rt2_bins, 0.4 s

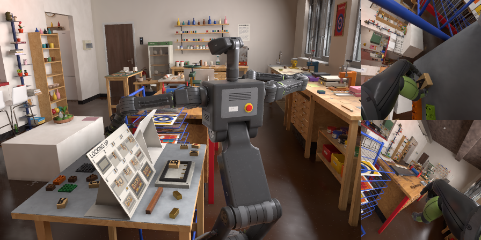R 472 -228 321, 50 7 -86, 86 5 51, 37, tips 15 11 124, 15 82 126, 6 44 74, -10 40 66, -22 40 59. L 506 615 36, 2 38 -93, -100 -2 -3, 19, tips 15 -23 124, 16 -69 125, 6 -43 66, -9 -40 58, -21 -40 53. Base. Camera -1315 654 657, 93 -26 -26, -28 -96 -2

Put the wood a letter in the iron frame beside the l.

0 128 128 128 128 128 128 157 128 128 128 128 128 128 128 128 128 128 128 128 128 128 128 120 123 197 128 128 128 245 128 128 128 128 128 128 128 127 127 127 127 128 128 128 128 128 128 128
